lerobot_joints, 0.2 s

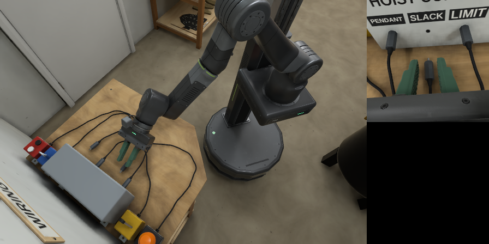R joints 84 55 83 -71 -30 -131, 220 -718 43, 54 -64 -54, -76 -64 0, 26. Torso joints 438. Base. Camera 508 -586 733, -47 13 -87, 28 96 -1
{"j1.pos": 84.0, "j2.pos": 55.0, "j3.pos": 83.1, "j4.pos": -71.5, "j5.pos": -29.8, "j6.pos": -131.3, "grip.pos": 24, "t1.pos": 438.0, "forward.pos": 0.0, "left.pos": 0.0, "turn_left.pos": 0.0}

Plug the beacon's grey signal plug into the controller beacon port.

{"j1.pos": 83.3, "j2.pos": 57.5, "j3.pos": 82.2, "j4.pos": -67.9, "j5.pos": -29.9, "j6.pos": -134.7, "grip.pos": 24, "t1.pos": 438.1, "forward.pos": -0.1, "left.pos": 0.2, "turn_left.pos": 0.0}
